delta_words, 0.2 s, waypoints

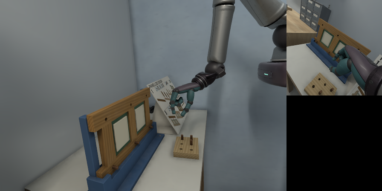R 121 200 581, -33 91 -26, -94 -34 -2, 11, tips 15 29 124, 15 65 125, 6 43 74, -10 40 67, -22 39 60. Base. Camera 377, -2 21 98, 100 9 0

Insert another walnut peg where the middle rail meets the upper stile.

R right 12 down 11 away 1 tipaway 8 ccw 10 tipleft 1 open 1t500499501i500500500m500500500r500500500l500500500 B500500500
